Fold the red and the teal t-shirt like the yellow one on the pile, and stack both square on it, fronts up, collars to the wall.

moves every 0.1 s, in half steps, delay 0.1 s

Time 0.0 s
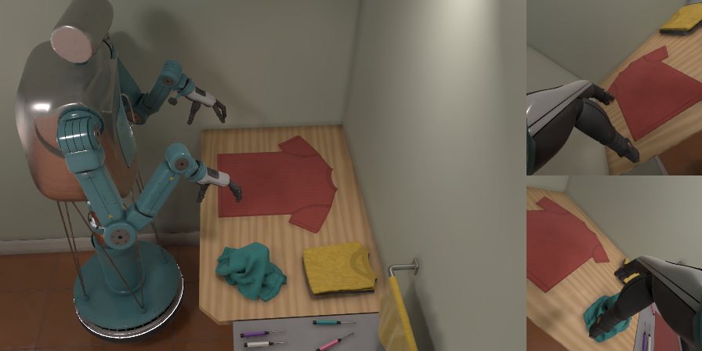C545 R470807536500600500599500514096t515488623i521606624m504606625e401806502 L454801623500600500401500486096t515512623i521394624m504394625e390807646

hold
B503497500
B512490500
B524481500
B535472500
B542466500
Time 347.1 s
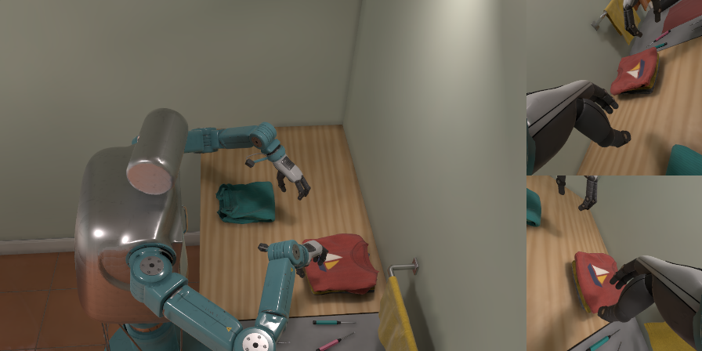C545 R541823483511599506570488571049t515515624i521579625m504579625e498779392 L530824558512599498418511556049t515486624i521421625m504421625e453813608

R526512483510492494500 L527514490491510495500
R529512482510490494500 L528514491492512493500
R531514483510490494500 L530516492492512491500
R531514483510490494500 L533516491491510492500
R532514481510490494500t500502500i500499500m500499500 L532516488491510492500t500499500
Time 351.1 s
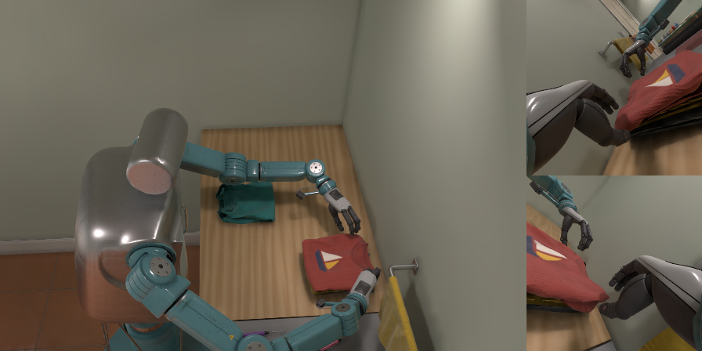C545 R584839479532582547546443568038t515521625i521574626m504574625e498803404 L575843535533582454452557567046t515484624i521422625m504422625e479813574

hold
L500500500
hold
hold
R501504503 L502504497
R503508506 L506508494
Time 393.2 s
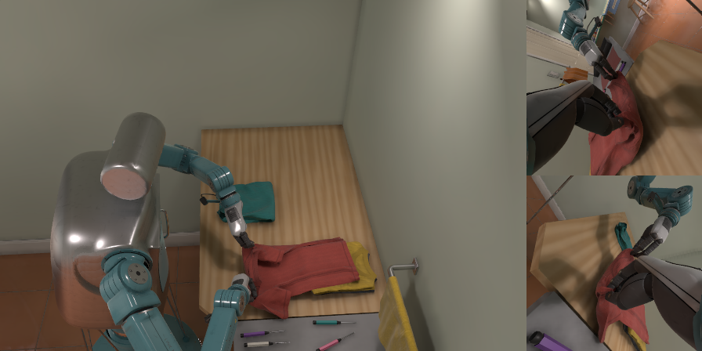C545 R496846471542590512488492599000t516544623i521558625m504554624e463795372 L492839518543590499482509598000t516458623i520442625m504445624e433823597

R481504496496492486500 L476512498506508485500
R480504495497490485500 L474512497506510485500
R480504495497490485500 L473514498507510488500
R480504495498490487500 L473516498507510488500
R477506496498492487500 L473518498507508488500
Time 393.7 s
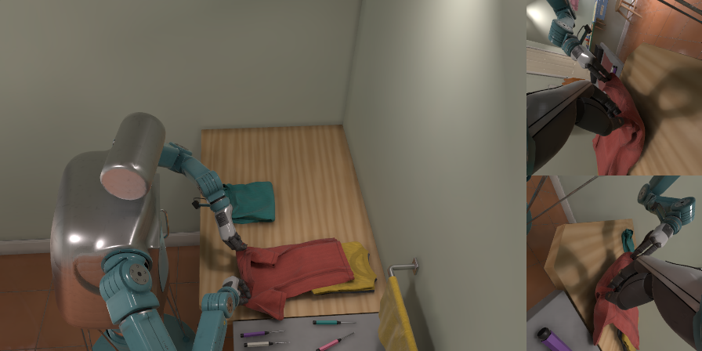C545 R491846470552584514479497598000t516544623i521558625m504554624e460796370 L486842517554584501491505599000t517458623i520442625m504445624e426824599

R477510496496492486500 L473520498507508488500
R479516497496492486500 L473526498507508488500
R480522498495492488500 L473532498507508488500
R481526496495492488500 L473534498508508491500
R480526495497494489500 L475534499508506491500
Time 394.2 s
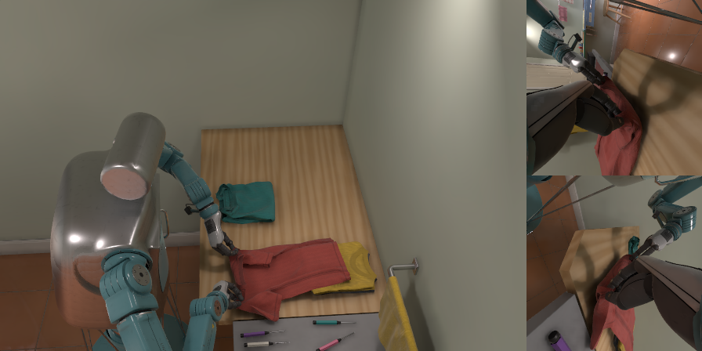C545 R486851469560578516472503596000t516544623i521558625m504554624e456798369 L479849517563578502499499600000t517458623i520442625m504446624e418825601

R481524496496496491500 L477534500505506491500
R483520497498496492500 L478530501504504493500
R489512499 L488518500
L496506500503502499500
R500500500
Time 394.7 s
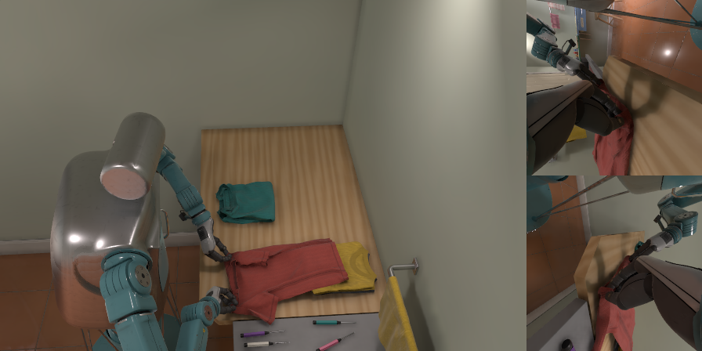C545 R483855469564575516469506595000t516544623i521558625m504554624e453801369 L475854517567575502502496600000t517458623i520442625m504446624e412825602

L502500501500500500500
hold
L500500500
hold
R506494501499500502500 L506494501499498502500
R517484503500502507500 L517486503496496507500
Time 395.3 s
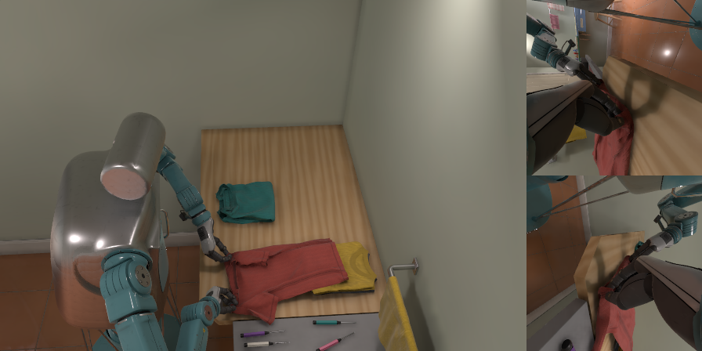C545 R483854469564575516469506595000t516544623i521558625m504554624e453801369 L476854517566575502501496600000t517458623i520442625m504446624e413825602

R525476505502506513500 L527478506494494510500
R531472506503508515500 L531474506495494513500
R533468507503508515500 L533470507494494515500
R534464505502508517500 L534466508493492517500
R531460506503508518500 L533460510491492516500
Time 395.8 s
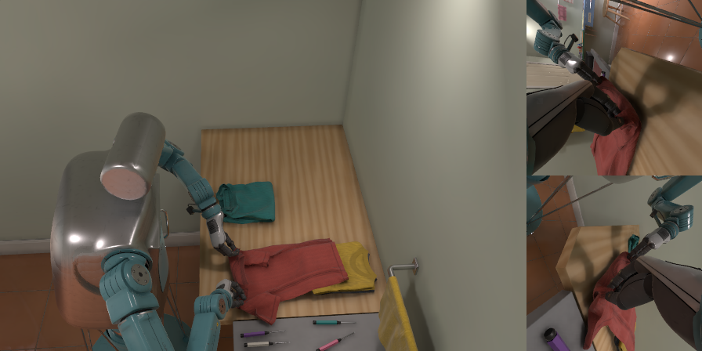C545 R490847470554583514475500597000t516544623i521558625m504554624e460796371 L483847518557582501495501600000t517458623i520442625m504446624e422823602

R530456508503508518500 L532456509491492516500
R528452507504506516500 L527454509491492516500
R524448507506502513500 L526450508489496512500e532486500
R522442506510498510500 L522444510489500507500
R521438507512496507500 L521438512488504505500
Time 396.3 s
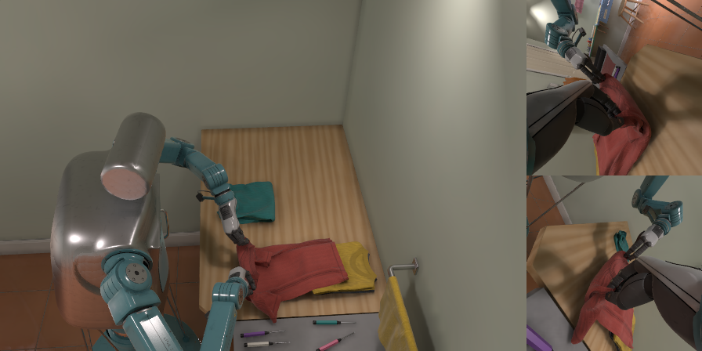C545 R497834472543589517479492597000t516544623i521558625m504554624e466790372 L490835520547588496491510599000t517458623i520442625m504445624e432819602

R521432507512496507500 L521432512487504502500
R521428507512496507500e512468500 L521428512486504501500
R518424508512496507500e512468500 L518424513486504501500
R517422507513496505500 L517422514486504504500
R514422508513496505500 L514420512486504504500
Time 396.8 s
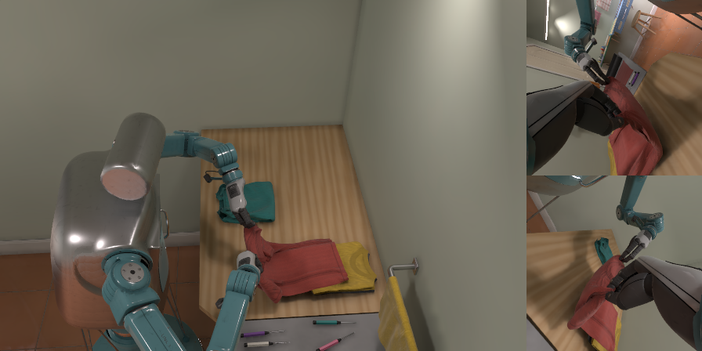C545 R502815475538588528476480595000t516544623i521558625m504554624e468783372 L495816523544588483494522597000t517458623i520442625m504445624e438811606

R512422507512496507500 L510420510485504503500
R508422507512496507500 L507422508486504501500
R502424504513496505500 L504424509487506499500
R501426503514494503500 L501426505488506498500
R502428501513494501500 L500428504488506498500
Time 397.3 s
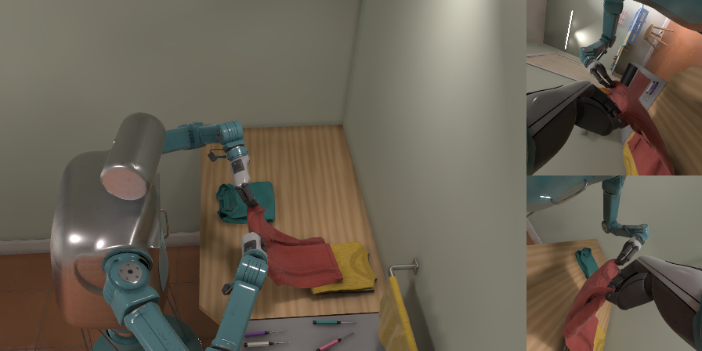C545 R503795476532586540473468591000t516544623i521558625m504554624e470779373 L496795525543585470498534594000t517458623i520442625m504445624e444804607

R499430502512494500500 L499430506488504498500
R499432502512496500500e505482503 L499432506489504496500
R499436502512496500500e505482503 L499434506489506496500
R500436500512496500500 L500436504490506497500
R499440502512494500500 L498440503490504497500
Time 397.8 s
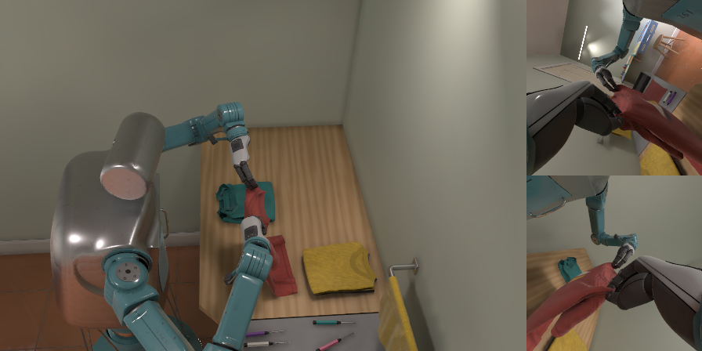C545 R503777477530581550469459586000t516544623i521558625m504554624e472775373 L496777526544581460504543590000t517458622i520442625m504445624e449798607

R497442501512494500500 L496440502490504497500
R497446501509496501500 L496444502490504497500
R498448499509498501500 L498448503490504497500
R497454501507496500500 L499454502492504498500
R497456501507496500500 L497456501492504498500
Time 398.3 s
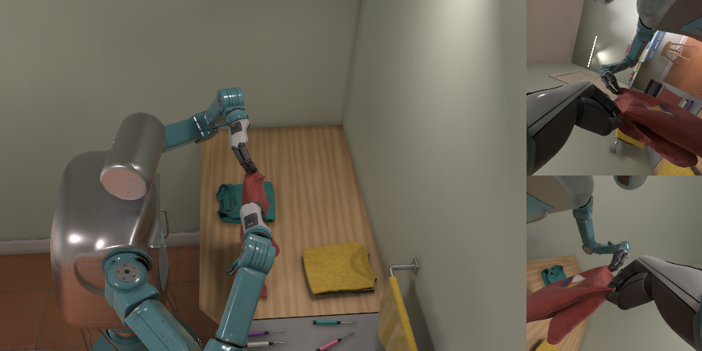C545 R502763478528577558466452581000t516544623i521558625m504554624e474773375 L495763527544576452508550586000t517458622i520442625m504445624e453793605

R498466499507498500500 L497466501
R498484499 L497484501
hold
hold
hold
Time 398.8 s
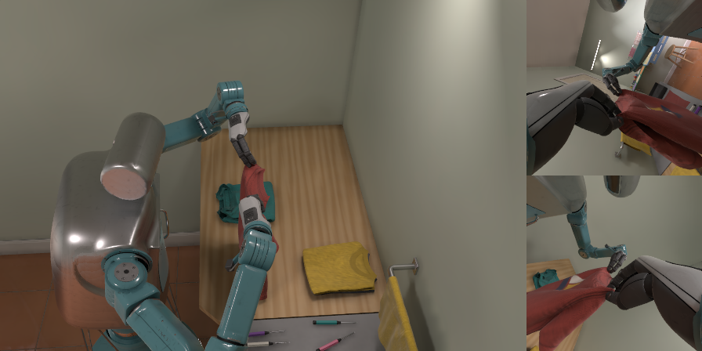C545 R502758478527575560465449579000t516544623i521558625m504554624e475772376 L495758527544575450509552585000t517458622i520442625m504445624e455791605

hold
hold
hold
hold
hold
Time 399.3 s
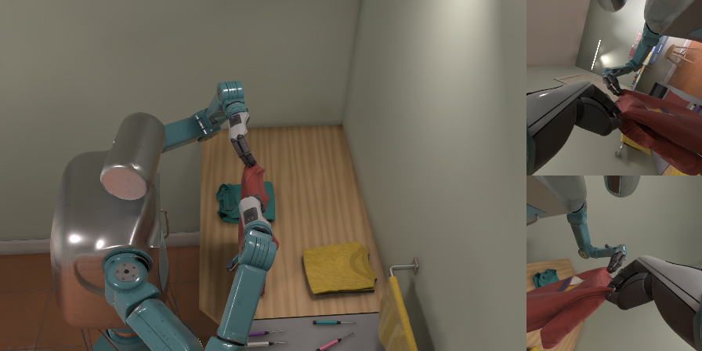C545 R502758478527575560465449579000t516544623i521558625m504554624e475772376 L495758527544575450509552585000t517458622i520442625m504445624e455791605

hold
hold
hold
hold
hold
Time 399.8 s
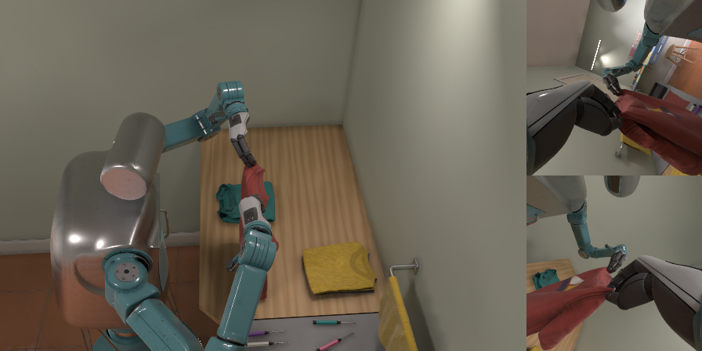C545 R502758478527575560465449579000t516544623i521558625m504554624e475772376 L495758527544575450509552585000t517458622i520442625m504445624e455791605

hold
hold
hold
hold
hold
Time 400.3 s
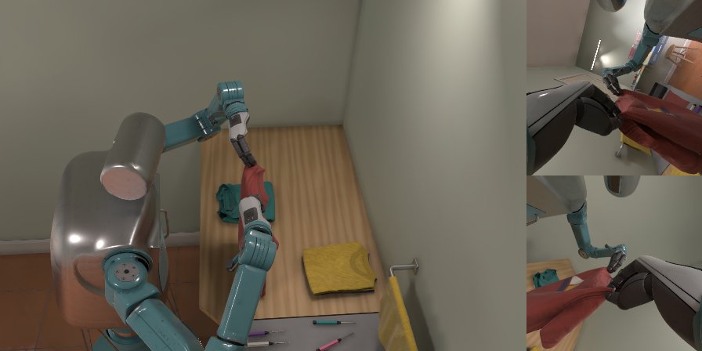C545 R502758478527575560465449579000t516544623i521558625m504554624e475772376 L495758527544575450509552585000t517458622i520442625m504445624e455791605

hold
hold
hold
hold
hold
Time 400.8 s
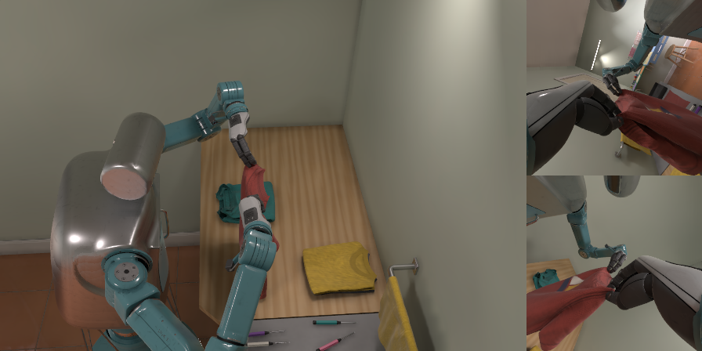C545 R502758478527575560465449579000t516544623i521558625m504554624e475772376 L495758527544575450509552585000t517458622i520442625m504445624e455791605

hold
hold
hold
hold
hold
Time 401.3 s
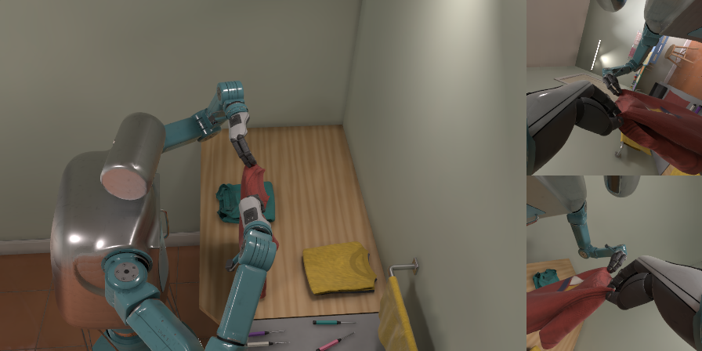C545 R502758478527575560465449579000t516544623i521558625m504554624e475772376 L495758527544575450509552585000t517458622i520442625m504445624e455791605

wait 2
R506510501498500499500 L508510502
R514520503e500502500 L515520502
R519528504497500501500 L520528502
R520528502497502501500 L520528502502500501500
R520532502 L520530502
R521532503497502501500 L521530503503498499500
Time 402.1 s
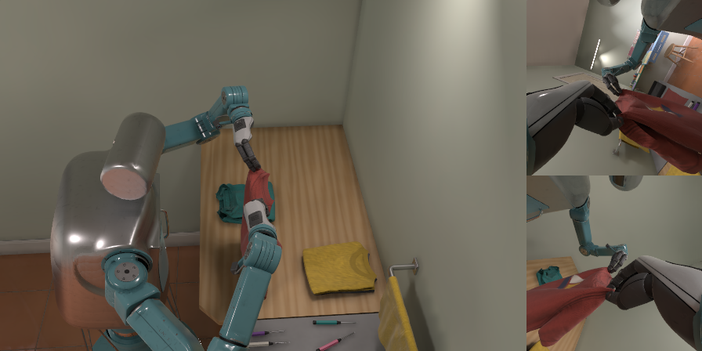C545 R506764478528576559466451580000t516544623i521558625m504554624e475774376 L499764527544575451509551585000t517458622i520442625m504445624e453795604

R525532505 L524534502503498499500
R525532505496502500500 L526534503503498502500
R528534504496502500500 L529534503503498502500
R532534504495504501500 L532532504505496503500
R535534506494506503500 L536534505504494505500
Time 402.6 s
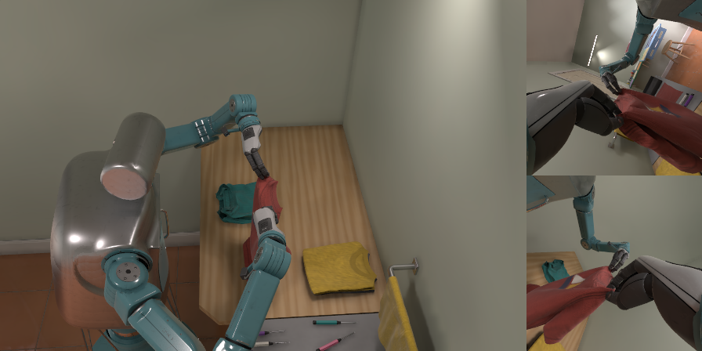C545 R512773479528578556467453582000t516544623i521558625m504554624e477778379 L506773528544577453507549587000t517458622i520442625m504445624e453799603

R540536507494506503500 L541536505504494505500
R543536506494506503500 L544536504506494506500
R545536505494506503500e515504518 L545536505506494506500
R544536507494506503500e515502518 L545536505506494506500
R544538507494506503500 L543538506506492506500
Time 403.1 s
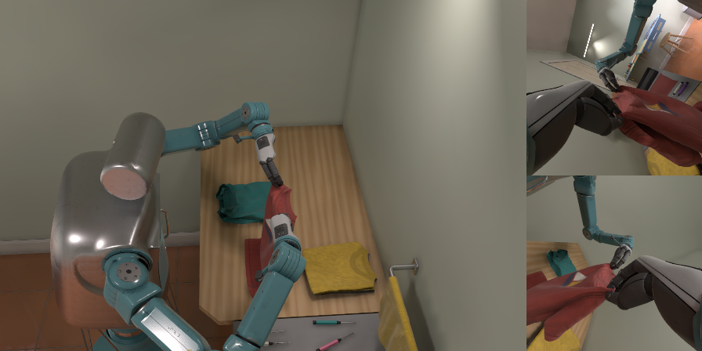C545 R523782481528582550473457586000t516544623i521558625m504554624e481779383 L517783529542581459500545589000t517458622i520442625m504445624e455800600

R540540507494506503500 L539538504507492504500
R534542505492508502500 L535540504505494503500
R525542505492508502500 L526542503504494505500
R516544504494506503500 L515546502506492506500
R502548501492506502500 L501548498507494504500
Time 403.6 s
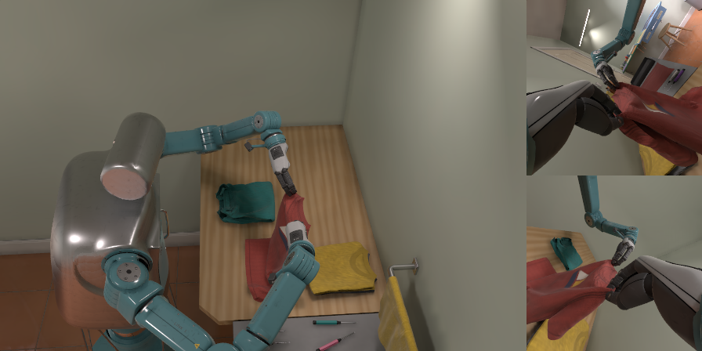C545 R532793482529586543479462590000t516544623i521558625m504554624e484782387 L526793531541585466493540591000t516458622i520442625m504445624e456802598

R491552499491504499500 L490552497508496502500
R480554498492504498500 L480554495508496502500
R473556498492504498500e485506482 L474556497508498502500
R470552497492502498500 L470552497509498501500
R467548497493500496500 L468548496510500499500
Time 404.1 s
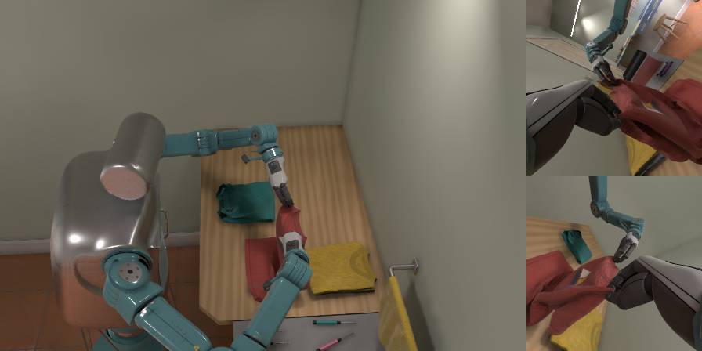C545 R528808482531588535483469593000t516544623i521558625m504554624e481784384 L522808530540588473489534594000t516458622i520442625m504445624e450808600

R464546495493500496500 L465546494509500496500
R461544496492498493500 L463544493509500496500
R459542495492498493500 L458544492509502496500
R458542497491500495500 L457542494509502496500
R457542494491500495500 L457540494509500496500
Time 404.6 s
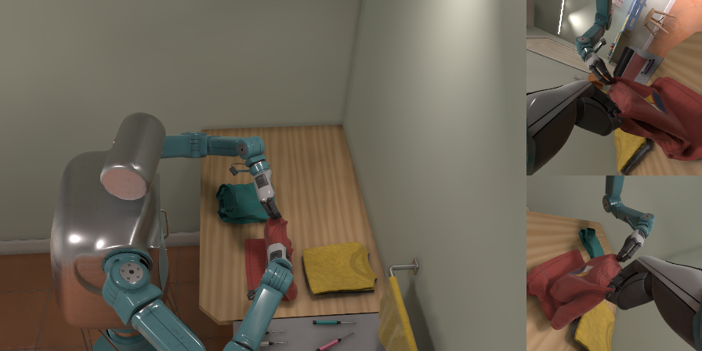C545 R519819480535589529481476595000t516544623i521558625m504554624e476787380 L512819528543588481490526596000t516458623i520442625m504445624e441812603

R456540496492498493500 L457538494508500498500
R457538494492498493500 L458538492508500498500
R459538495492500493500 L460540493508502498500
R461538496494500494500 L462538494509502496500
R463538497494500494500 L462538494509500496500
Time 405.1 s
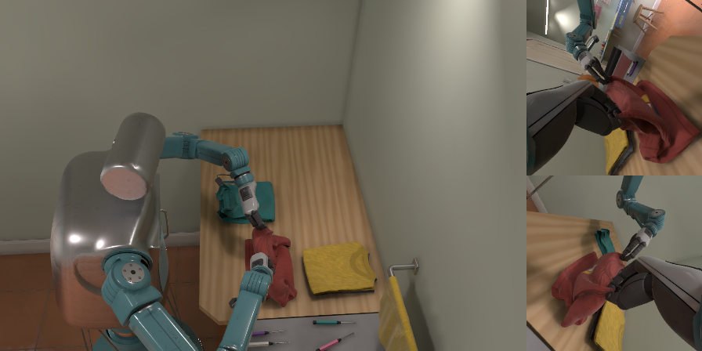C545 R508830479540589523479484596000t516544623i521558625m504554624e472790377 L501830527545588487491519598000t516458623i520442625m504445624e433815605

R464538495494500494500 L465538494506500497500
R465536496494500494500 L466538495506500497500
R467536497494498494500 L466536495506502497500
R467536497496498495500 L466534495506502497500
R468534496496500495500e489512496 L470532497507500495500
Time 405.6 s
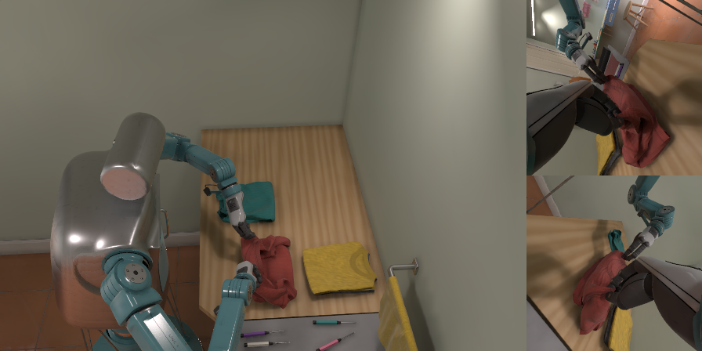C545 R499839478545587519478490597000t516544623i521558625m504554624e469795376 L492839526548587493492513599000t517458623i520442625m504445624e425818606

R470532497496500495500 L471532497m500503499
R471530497496500495500 L472530496505500496500
R472530496496500495500 L472530496506500497500
R474528497495500497500 L473528494506500497500
R476526498495500497500 L475526495504502498500
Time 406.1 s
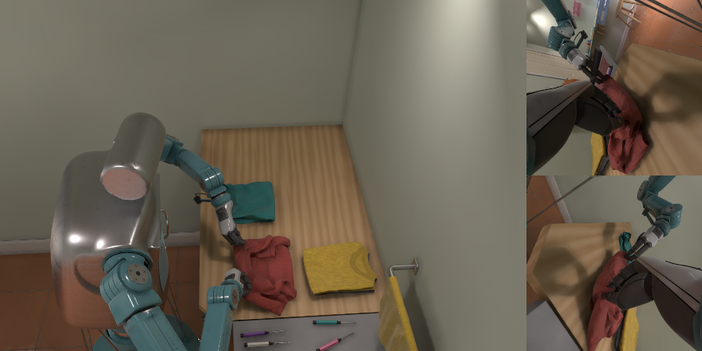C545 R491847477549586516478495597000t516544623i521558625m504554624e465799375 L485847525551586497493507599000t517458623i520442625m504446624e418820606

R476524498496500495500 L479524497504502498500
R479522497496498495500 L480522498504500498500
R488514498 L486514497
L494506499
hold
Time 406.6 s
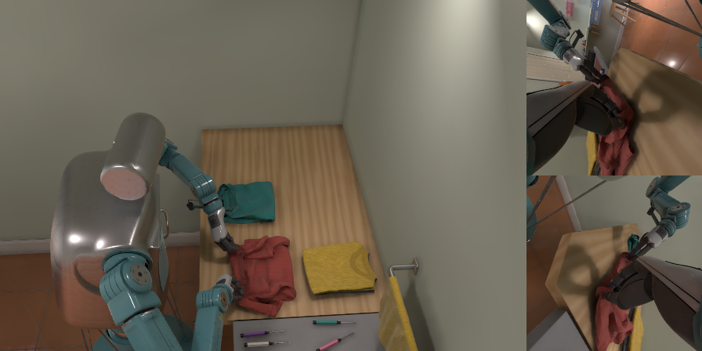C545 R487852476551585514477498597000t516544623i521558625m504554624e463802376 L480852524553585499493505600000t517458623i520442625m504446624e414821606

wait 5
Li500513496
Rt501509496i499489496m501499499 Lt500490496i500511496m500501499
Rt500500499i499495498m500503500 Lt499499499i500504498m500497500
Rt499491501i500501499m500506501 Lt498507501i500498499m500494501
Rt499489502i500503500m500506502 Lt498509501i500496500m500493501
Rt500489502m500505502 Lt499510502i500496501m500494502
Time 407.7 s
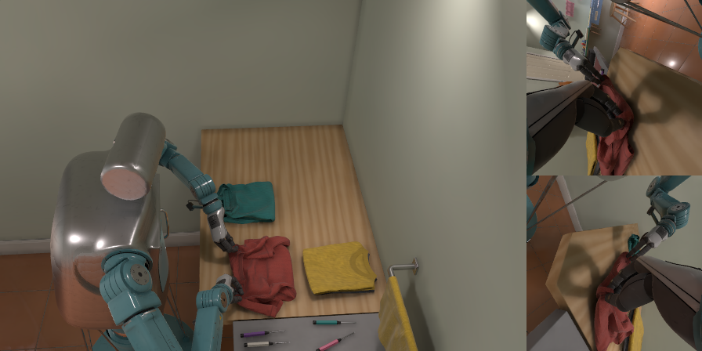C545 R487852476551585514477498597007t515537623i521559625m504559625e463802376 L480852524553585499493505600007t515463623i521441625m504441625e414821606

Rt500494501m500502501 Lt500505501m500498501
Rt500494500i500505500m500505500 Lt500506500i500495500m500496500
Rt501500500i500501500m500501500 L499498502t501500500i500499500m500500499
R499496497t500495500i500505500m500506500 L499496502t500505500i500495500m500495500
R498494496t500499500i500501500m500501500 L496494502t500505500i500495500m500494500
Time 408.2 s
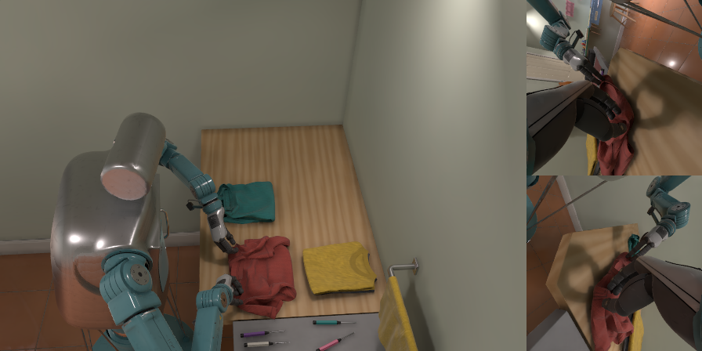C545 R487852476551585514477498597018t515530624i521563625m504563626e463802375 L480852524553585499493505600019t515470624i521436626m504436625e414821606

R498490496501500503500t500495500i500505500m500505500 L496490502501500503500
R500484496499500506500t500499500i500501500m500501500 L499486502501500505500t500501500i500499500m500499500
R503480495499500509500t500496500i500504500m500504500 L503482502499500509500t500502500i500498500m500499500
R503480495499500511500t500499500i500501500m500501500 L503480502499500511500i500499500
R503480495499500511500t500497500i500503500m500503500 L502478504499500511500i500498500m500498500
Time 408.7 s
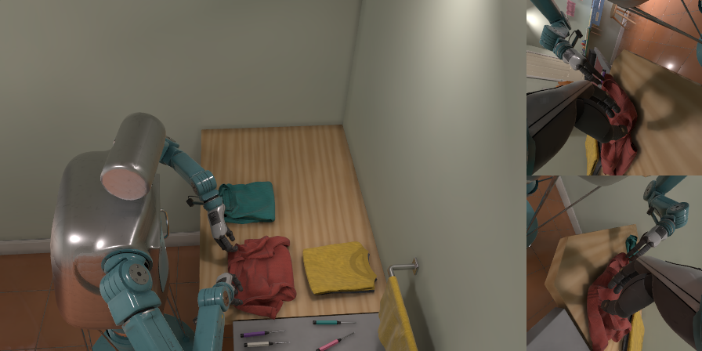C545 R487848475546588513477497597028t515526624i521568625m504568626e464798374 L480848525548588499493505600029t515475624i521431625m504431625e417820607

R504478498499500511500t500499500i500501500m500501500 L502476504498500512500
R504478498498500512500t500498500i500502500m500502500 L501476505498500512500t500501500
R504476500498500515500t500499500i500501500m500500499 L503478506499500513500
R505476503501510514500 L506476506498492512500
R510474506502520513500t500501500i500499500m500499500 L512474507496482511500t500499500i500501500m500501500
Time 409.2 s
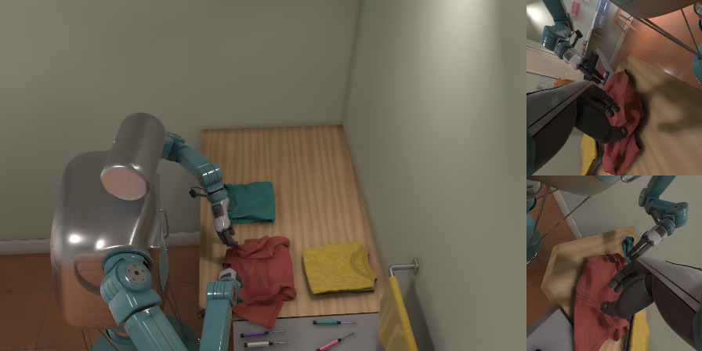C545 R487842474536593511480496598031t515524624i521570625m504569625e468794375 L480842526538592498490506599031t515476624i521430625m504430625e423817607

R517474510503528511500t500503500i500498500 L517474510494474510500t501497500i500502500
R529472514505534512500t500501500i500499500m500500501 L527472513494470510500t501500500i500501500
R539470520505536512500t500502500i500499500m500499500 L539470516494468510500t500499500i500502500
R548470525505536512500t501507498i500495499m500497499 L549470519494466510500t500493499i500505499m500503500
R554472531505536512500t501500500i500499500m500499500 L555472520491466511500t500498500i500502500
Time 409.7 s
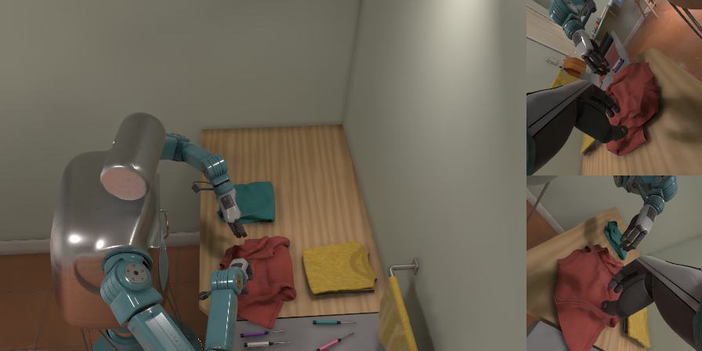C545 R495835478528596505509492599026t515527624i521568625m504568625e473796380 L488835530529596502464509593027t515474624i521433625m504431625e428818605

R558472536506538510500t500505499i500497499m500498499 L559472522491466511500t500496499i500503499m500502499
R560474537506538510500t499499501i500500501m500498500 L562474524494466510500t500502500i500499500m500501500
R560478539505538512500t500503500i500498500m500499500 L563478527494466510500t500499500i500501500
R557482537505538512500t500497501i500502501m500501501 L560484525494466510500t500503501i500498501m500499501e533502479
R553486537505538512500t500501500i500499500m500500501 L553488524494466510500t500501500i500499500m500500501
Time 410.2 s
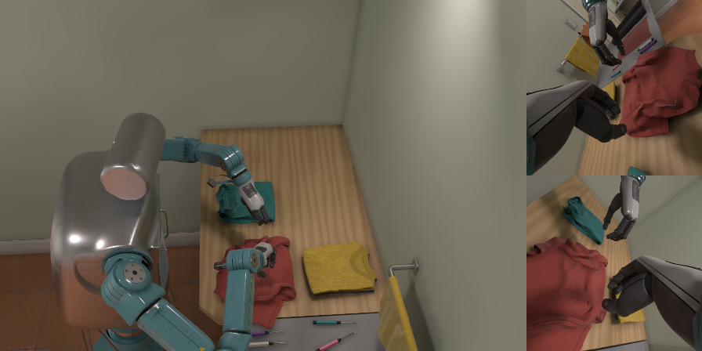C545 R510829488518598502543491590021t515530624i521565625m504566625e483798394 L503829536518598503436509577022t515472624i521435625m504433625e438817601

R545492535504534509500t500505499i500496499m500498499e527502553 L547492522493468508500t500495499i500503499m500503499
R539498536504532505500t500502500i500496500m500496500e522504550 L543496522495472504500t500497500i500504500m500504500
R533500535505530503500t500502500i500498500m500498500 L538500522496474502500t500497501m500504500
R530500536503528502500t500497501i500501501m500500501 L535500523498476503500t500500501i500499500m500501500
R530500536503526502500t500499500i500499500m500499500 L532500521499478502500t500493499i500503499m500503499
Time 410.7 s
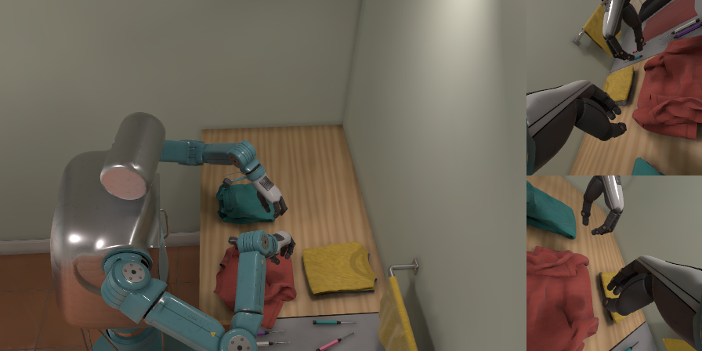C545 R520828497512599501568491573017t515532624i521563625m504564625e489800408 L514828542512599502419508557017t515469624i521437625m504437625e443817598

R528500536503524502500t500505499i500496499m500497499 L531500518497478501500t500498500i500503500m500503500
R526500535502524501500t500503500i500497500m500496500 L529500519497478501500t500498499i500501500m500501500
R523500536502524501500t500503499i500497499m500499499 L529500519497478501500t500502501i500498501
R521500535502522501500t500498500i500501500m500500501 L526500519497480501500t500501500i500500501m500499500
R518500533502520501500t500499500i500499500m500499500 L522500517497482501500t500496499i500504499m500502499
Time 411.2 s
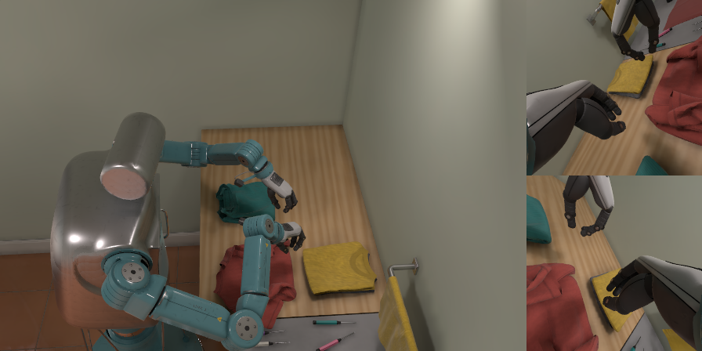C545 R527828507510599501582491556011t515534623i521559625m504561625e492801422 L522828547510600502409508540014t515467624i521438626m504439625e445817595

R516500532502520501500t500504499i500497499m500497499 L521498516499482502500t500498500i500503500m500503500
R516500532503520502500t500501501i500499501m500497500 L519500515499484502500t500497500i500503499m500501500
R515500530503518502500t500502501i500498501m500497500 L520500514497486501500t500503501i500499501
R513500526502516501500t500500501i499500500m500499500 L516500512497486501500t500501500i500501500m500500501
R508498518500510500500t500499500i500499500 L511500509500490500500t501493498i500505499m500503499
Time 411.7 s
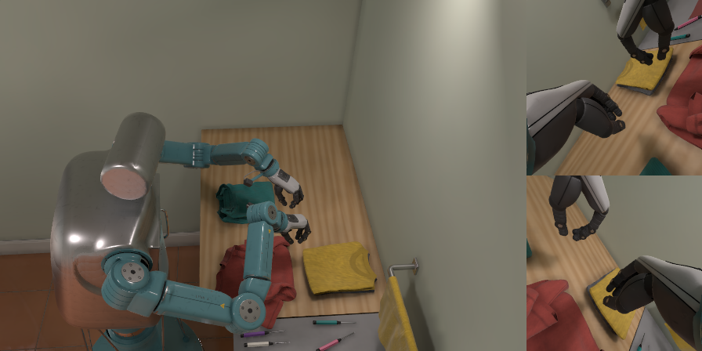C545 R530828514509600501591492542008t515535624i521558626m504558625e493801433 L527828551508600501404507527010t515466624i521441626m504440625e448816594

R502500508500504500500t500501500 Lt500498500i500502500m500503500
Rm500499500 Lt500495499i500503499m500502499
Lt499504501i500499500m500499500
Lt500499500i500501500m500501500
Lt501494498i500504499m500502499 B499501500
Lt501487495i499509497m500505498 B494506500
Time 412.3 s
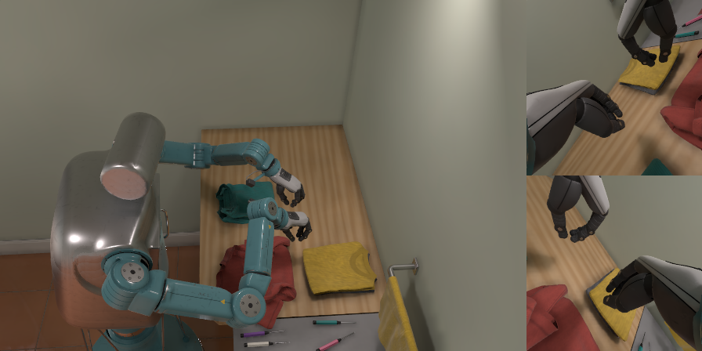C545 R531828516509600501591492540006t515536624i521558626m504557625e492801435 L527828552508600502404507525002t516461623i521445625m504443625e448816594

Lt500502501i500498501m500499501 B486514500
Lt499506502 B476523500
B468530500
B461536500
B457540500
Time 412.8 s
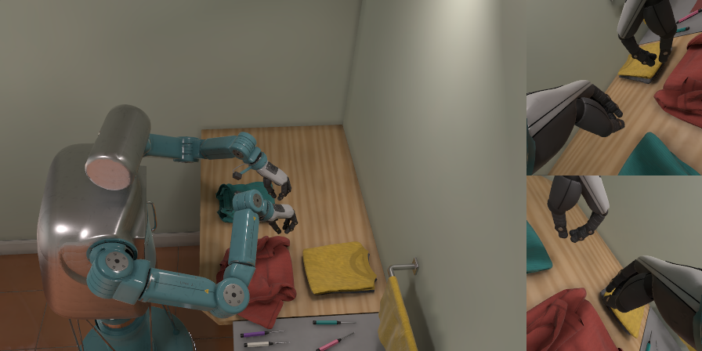C545 R515828526508600501591492540006t515536624i521558626m504557625e477801446 L512828563508600502404507525005t515463624i521443626m504442626e432816605

B454543501
B454543501
B456542500
B459539500
R503500499 B464534500
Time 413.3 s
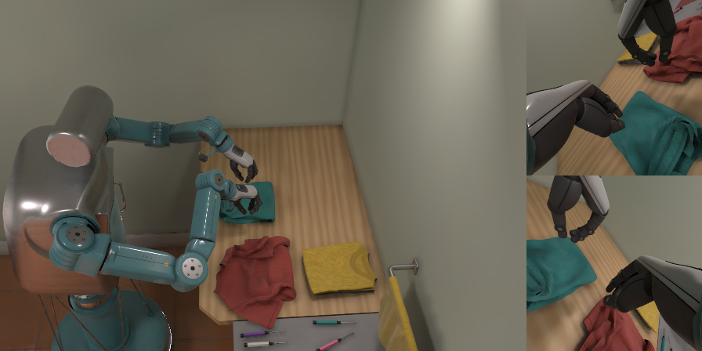C545 R487828546509600501591492540006t515536624i521558626m504557625e449801465 L484828582508600502403508525006t515464624i521443626m504442626e404816624

B471527500
B479519500
B488511500
hold
hold
